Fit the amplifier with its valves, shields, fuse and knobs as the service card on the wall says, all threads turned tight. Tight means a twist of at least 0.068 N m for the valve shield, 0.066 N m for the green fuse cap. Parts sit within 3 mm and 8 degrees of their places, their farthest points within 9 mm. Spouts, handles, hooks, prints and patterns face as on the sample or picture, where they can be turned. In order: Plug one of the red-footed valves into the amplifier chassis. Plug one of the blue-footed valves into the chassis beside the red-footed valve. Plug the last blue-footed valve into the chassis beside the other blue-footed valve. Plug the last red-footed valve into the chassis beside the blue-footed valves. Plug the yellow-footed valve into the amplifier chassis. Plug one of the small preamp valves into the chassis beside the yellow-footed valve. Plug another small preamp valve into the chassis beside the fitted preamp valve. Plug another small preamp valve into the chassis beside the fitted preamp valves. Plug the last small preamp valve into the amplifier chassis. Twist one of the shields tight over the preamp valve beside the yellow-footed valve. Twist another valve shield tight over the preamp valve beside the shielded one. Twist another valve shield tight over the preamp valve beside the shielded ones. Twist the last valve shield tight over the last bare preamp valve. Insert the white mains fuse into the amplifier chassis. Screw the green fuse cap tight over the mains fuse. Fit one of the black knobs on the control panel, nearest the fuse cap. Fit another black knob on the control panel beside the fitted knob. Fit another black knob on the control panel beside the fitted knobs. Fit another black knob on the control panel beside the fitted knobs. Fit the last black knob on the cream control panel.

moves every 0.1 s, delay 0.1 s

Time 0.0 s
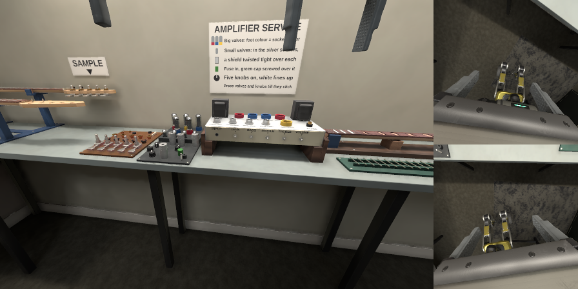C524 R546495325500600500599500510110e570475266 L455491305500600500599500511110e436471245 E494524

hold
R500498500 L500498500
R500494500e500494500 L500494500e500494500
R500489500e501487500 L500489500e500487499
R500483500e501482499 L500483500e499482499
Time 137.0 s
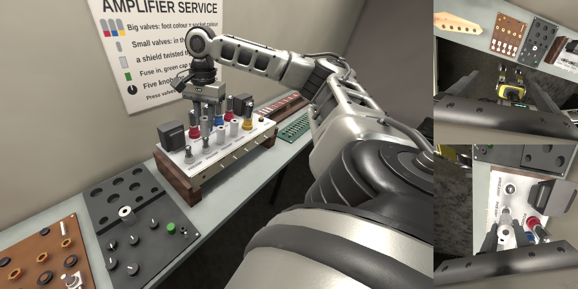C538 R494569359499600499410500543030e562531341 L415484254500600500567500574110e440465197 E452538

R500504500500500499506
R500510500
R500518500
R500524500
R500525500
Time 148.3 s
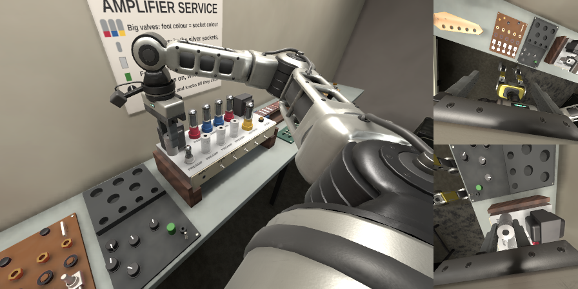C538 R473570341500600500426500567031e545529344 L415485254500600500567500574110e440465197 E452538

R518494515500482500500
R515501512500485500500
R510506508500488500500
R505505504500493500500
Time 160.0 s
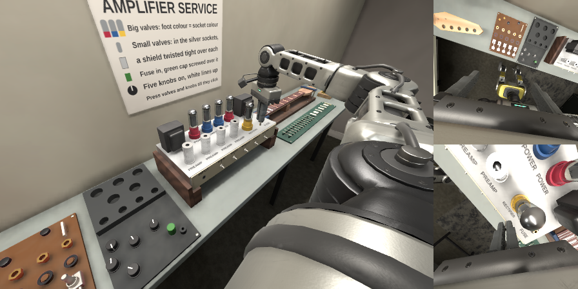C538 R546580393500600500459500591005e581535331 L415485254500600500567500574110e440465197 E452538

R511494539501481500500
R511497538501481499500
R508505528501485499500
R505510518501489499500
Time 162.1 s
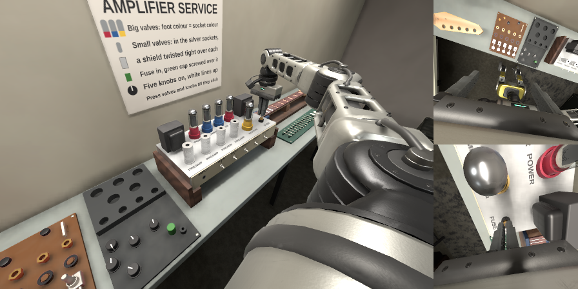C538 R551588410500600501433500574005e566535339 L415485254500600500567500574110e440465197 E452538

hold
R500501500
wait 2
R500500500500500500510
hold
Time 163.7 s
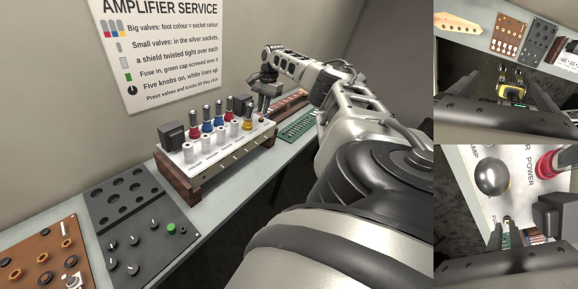C538 R551582408500600501434500575034e569534338 L415485254500600500567500574110e440465197 E452538

R497498463500503500500
R494505454499504500500
R489509451499504501500
R482511452499504501500
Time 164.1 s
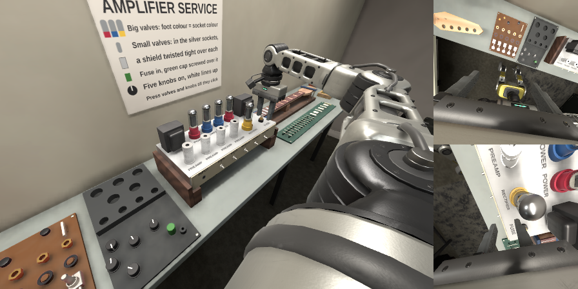C538 R548583390500600501438499579037e585535328 L415485254500600500567500574110e440465197 E452538

R475512454499504500500
R471511456499504500500
R469511457499504501500
R468511458499504501500
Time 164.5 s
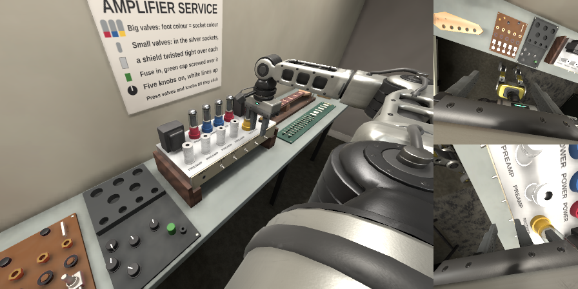C538 R536587371500600501443499582037e591535323 L415485255500600500567500574110e440465197 E452538

R468511458499504500500
R467510459499504500500
R467510459499504501500
R467510460499504501500
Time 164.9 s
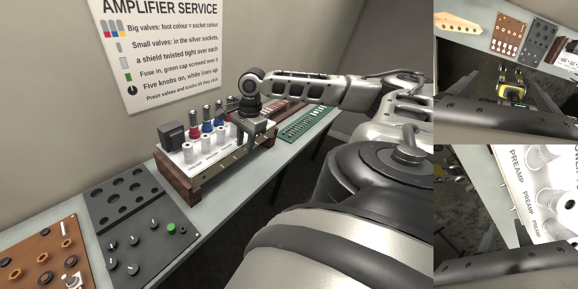C538 R522592353500600501448500586037e589535324 L415485254500600500567500574110e440465197 E452538

R467511460500504500500
R466512461500504500500
R465512462499504500500e472503520 Le500500500
R465512463499504500500e466502522
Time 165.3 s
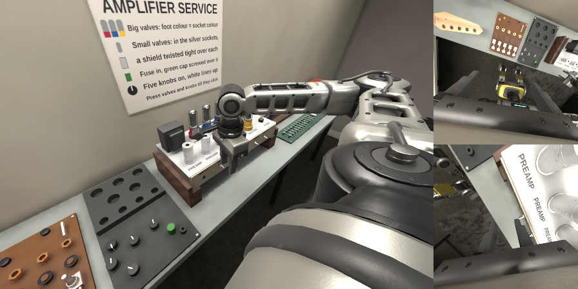C538 R507597335500600500453500588037e579536332 L415485254500600500567500574110e440465197 E452538

R465512464500504500500
R464514463500504500500
R463514464499504501500
R462515467499504501500
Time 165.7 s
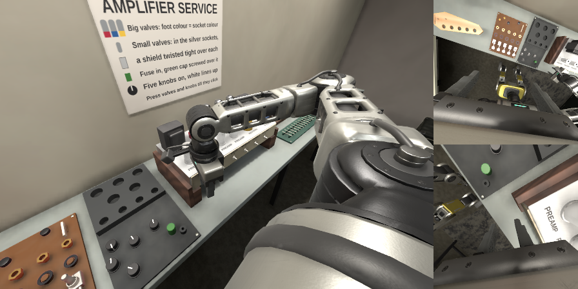C538 R492603320500600500458500591037e560539341 L415485254500600500567500574110e440465197 E452538

R461517471500504500500e445510511
R460520474500504500500e445512506
R461523478500504501500e450513501
R472522485500503501500e463513497
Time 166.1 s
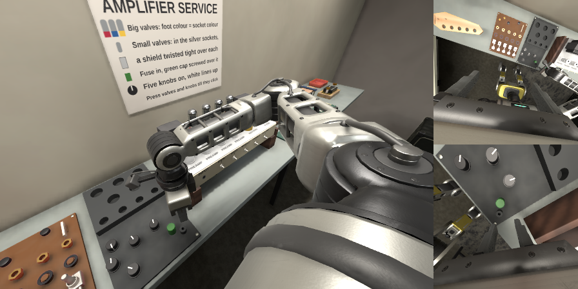C538 R475611308500600500464500593037e536544344 L415485255500600500567500574110e440465197 E452538

R485519492500502500500
R494512497
hold
hold
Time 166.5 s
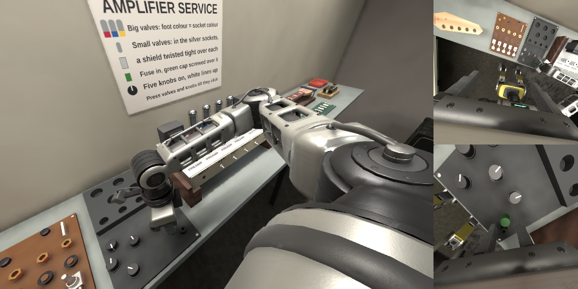C538 R470617306500600500466500594037e530548343 L415485254500600500567500574110e440465197 E452538

R500500500
hold
R500502500
R500510499499501501500
R499516499
R500515500
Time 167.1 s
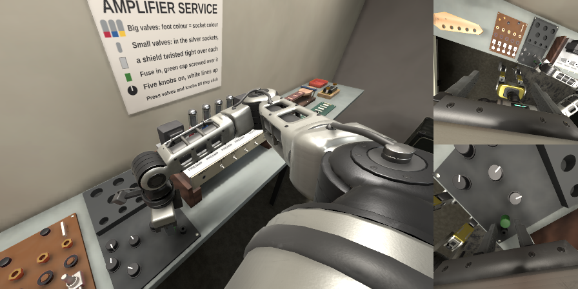C538 R470620306500600499466500594037e531550343 L415485254500600500567500574110e440465197 E452538

R500510500
R500505500
hold
hold
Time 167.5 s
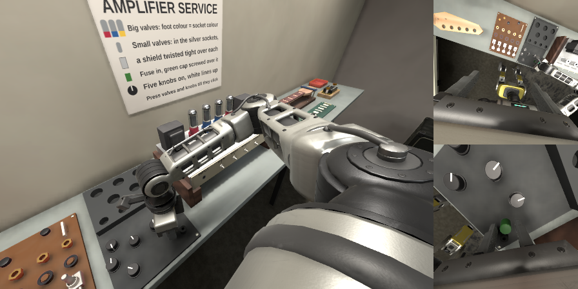C538 R470624306499600499466500594037e530551342 L415485254500600500567500574110e440465197 E452538

R500500500500500500463
hold
hold
hold
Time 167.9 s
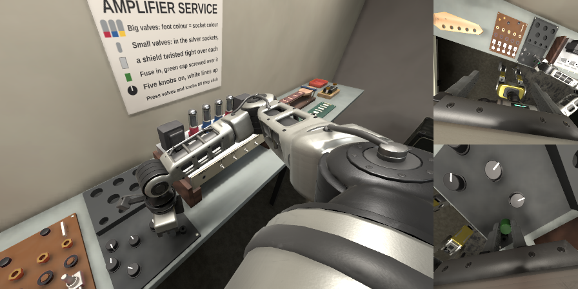C538 R470623306499600499466500594022e530551342 L415485254500600500567500574110e440465197 E452538

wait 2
R499491500500499500500
R501482501500498500500
R511473507500496500500
R523468514500494500500
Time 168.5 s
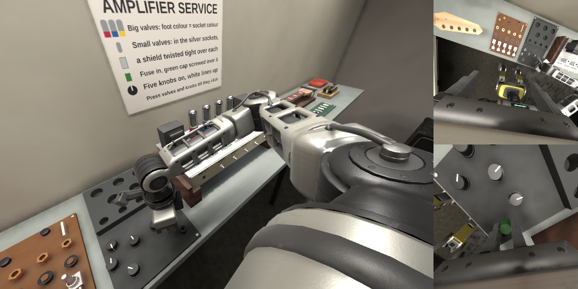C538 R472617307499600499463500593022e534548343 L415485254500600500567500574110e440465197 E452538

R532469521500492500500
R538474526500491500500
R539479531500492500500
R538482534500492499500
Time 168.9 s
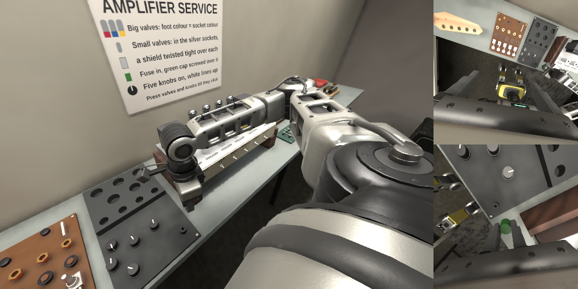C538 R487605318499600499452500588022e556540342 L415485254500600500567500574110e440465197 E452538

R537483537500492499500
R536484538500492500500
R536486538501491500500
R536486539501491499500
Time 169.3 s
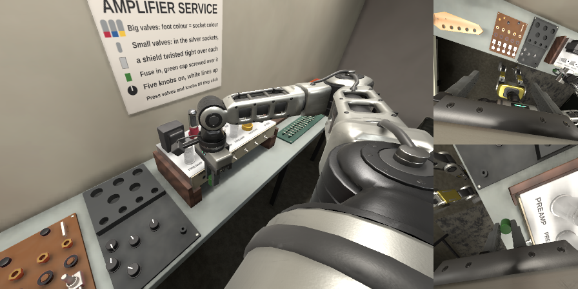C538 R503598334499600499442500581022e576537334 L415485254500600500567500574110e440465197 E452538

R535486540500492499500
R534487540500492500500
R534487541500491500500
R534487542501491500500
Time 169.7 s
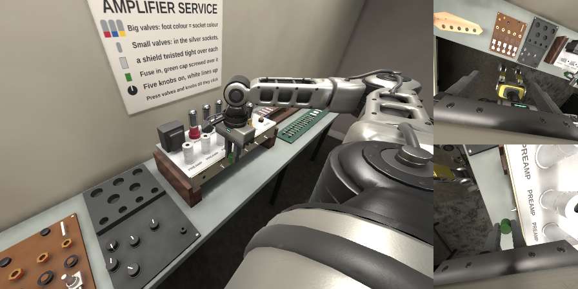C538 R519592352499600499432500574022e587535326 L415485254500600500567500574110e440465197 E452538

R532488542501491500500
R533488542501491499500
R533488542500492499500
R532488542500492500500
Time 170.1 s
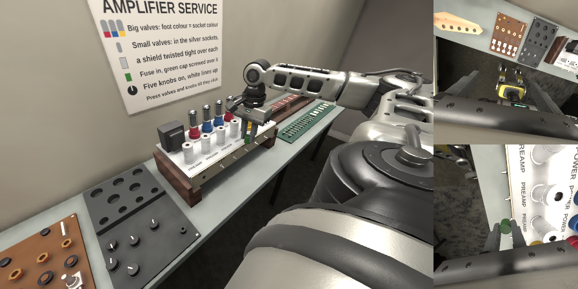C538 R533586370499600499424500565022e589535324 L415485254500600500567500574110e440465197 E452538

R531488542501491500500
R530488544501491500500
R526489546501492499500
R520490549501492499500
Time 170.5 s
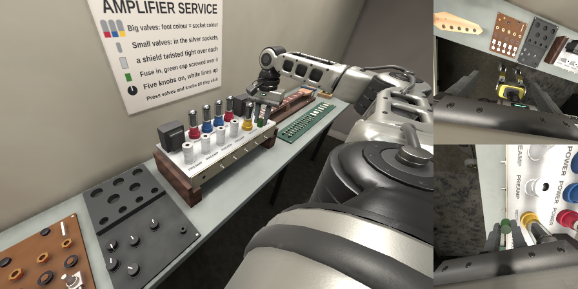C538 R546581389499600499416500555022e584535328 L415485254500600500567500574110e440465197 E452538

R513494547501492499500e466496523 Le501500500
R509498544501493499500
R507501536501494499500
R504508524501495499500
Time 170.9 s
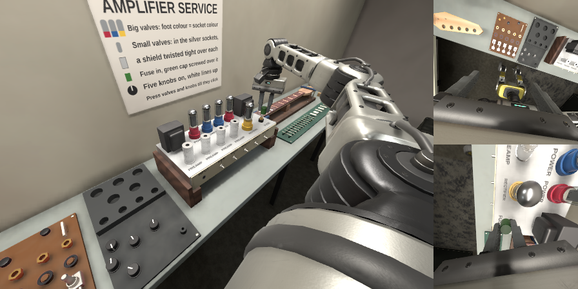C538 R552580408499600498411500545022e569533338 L415485254500600500567500574110e440465197 E452538

R502509514501497499500
R500505506
hold
hold
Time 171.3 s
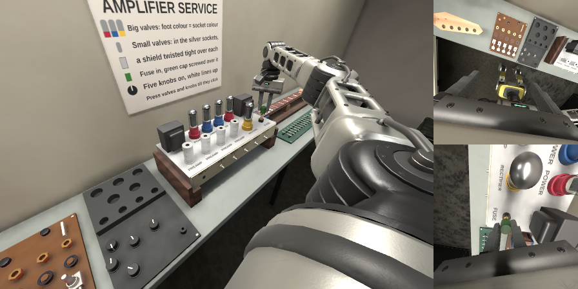C538 R552582410500600499410500543022e563533340 L415485254500600500567500574110e440465197 E452538

hold
R500505501500500501506
R499509501
R499513501
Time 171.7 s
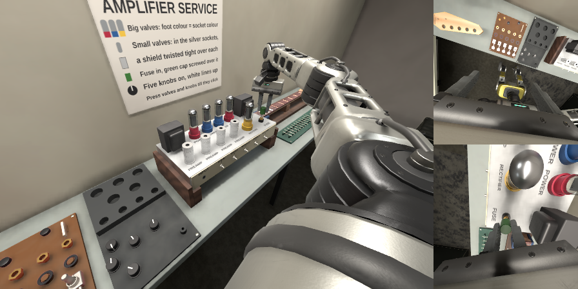C538 R552584411499600499410500543022e563534340 L415485254500600500567500574110e440465197 E452538

R499514500501499500500
R500512500
R500508500500503500500
R500506500499516500500
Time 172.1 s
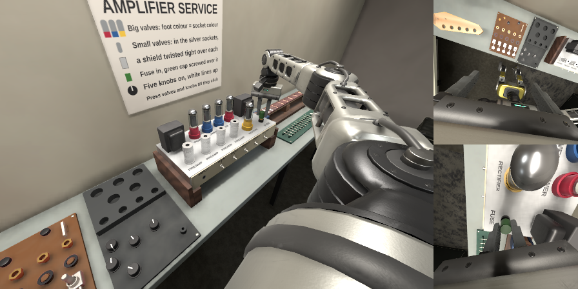C537 R552588411499600500410499544022e564535340 L415485254500600500567500574110e440465197 E452538

R500506500499531500500
R500506501499544500500
R501506500499551500500
R500504500500554500500
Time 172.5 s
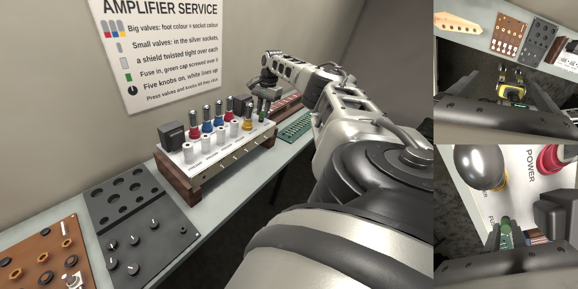C538 R552589411499600500450500587022e564536340 L415485254500600500567500574110e440465197 E452538

R500501501500554500500e502498500
R500501501500554500500
R499501501500555500500
R499501501500555500500
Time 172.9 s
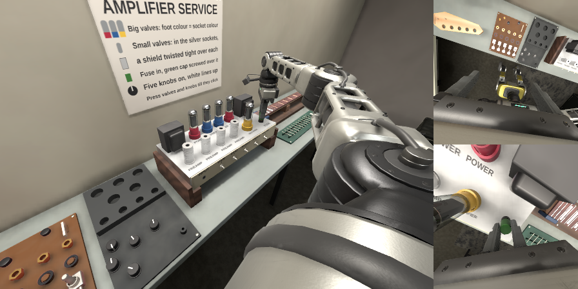C538 R552589411499600500529500596022e564536340 L415485255500600500567500574110e440465197 E452538

R500501501500554500500
R500501501500554500500
R500501501500554500500e501498500
R499501501500554500500
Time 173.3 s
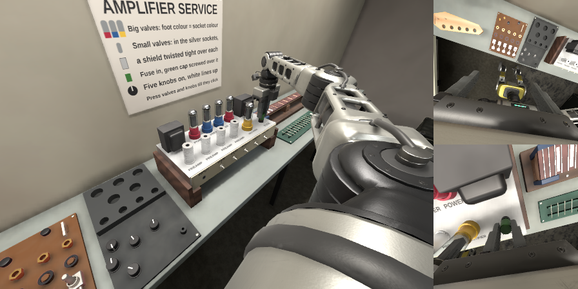C538 R552590411500600501589500545022e565536340 L415485254500600500567500574110e440465197 E452538

R499501501500554500500
R499501501500554500500
R500501501500554500500
R500501501500554500500
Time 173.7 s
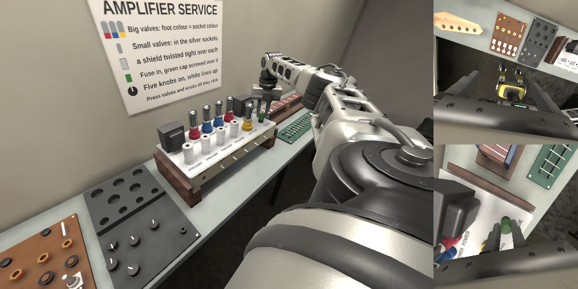C538 R552590411500600501594500466022e564537340 L415486254500600500567500574110e440465196 E452538

R499501501500555500500e498498501 Le500501500
R499501501500555500500
R499501501500554500500
R499501501500554500500
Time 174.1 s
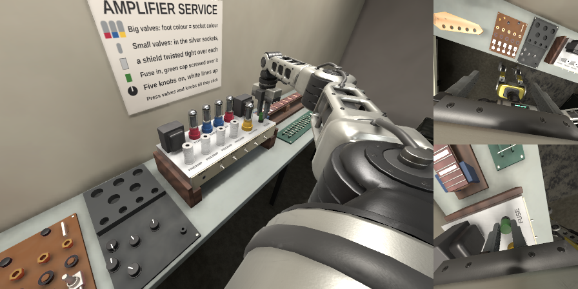C538 R552590411501600500540500408022e564536340 L415485254500600500567500574110e440465197 E452538

R499501501500554500500
R499501501500554500500
R499501501500554500500
R499501501500554500500e499498501
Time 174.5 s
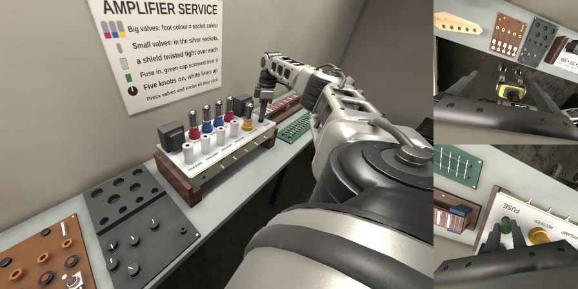C538 R552590411501600499461500408022e563537340 L415485254500600500567500574110e440465197 E452538

R499501501500553500500
R499501501500543501500
R499501501500531500510
R499501501500517500500
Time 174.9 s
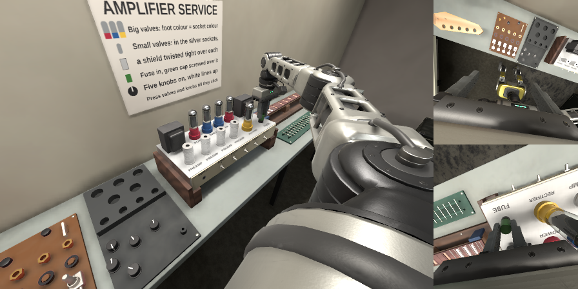C538 R552590411500600499414500450032e563537340 L415486254500600500567500574110e440465196 E452538

hold
hold
R501499499500497500500
R501500500500484500500
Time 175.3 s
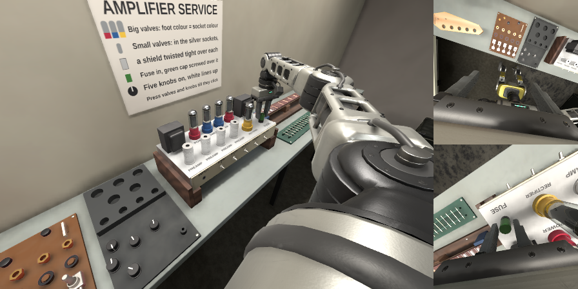C538 R552590411500600499413500450032e563537340 L415486254500600500567500574110e440465196 E452538

R500500500500469500500
R500500500500457500500
R500500500500449500500
R500500500500446500500e499497500 Le500501500
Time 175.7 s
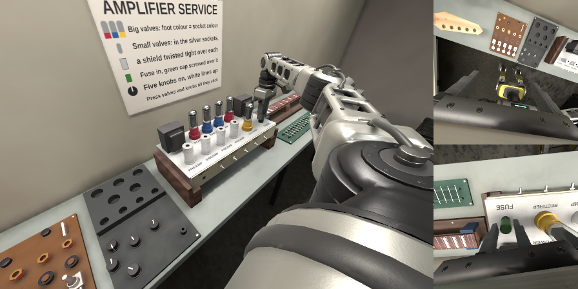C538 R552590411501600500454500411032e564537340 L415486254500600500567500574110e440465196 E452538

R500500500500446500500
R500500500500446500500
R500500500500446500500
R500500500499446500500
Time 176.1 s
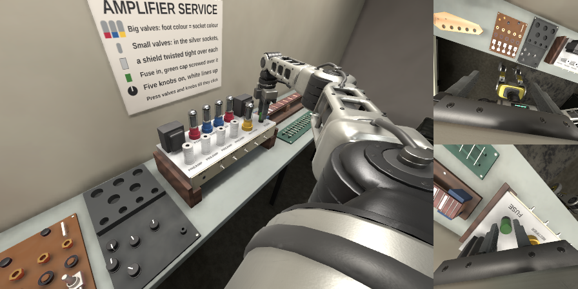C538 R552590411501600500532500405032e564536340 L415485254500600500567500574110e440465196 E452538

R500500500499446500500
R499501500500446500500
R500500500500446500500
R500500500500446500500e501497500 Le500501500
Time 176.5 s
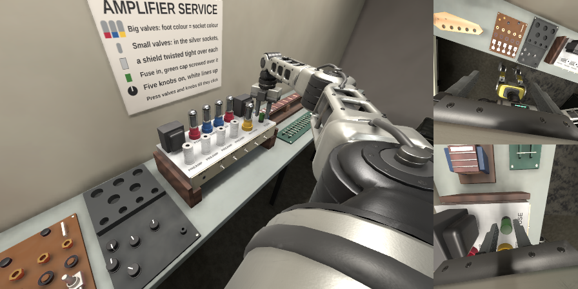C538 R552590411501600500591500458032e564537340 L415485254500600500567500574110e440465196 E452538

R500500500500446500500
R500500500500446500500
R500500500500446500500
R500500500500446500500
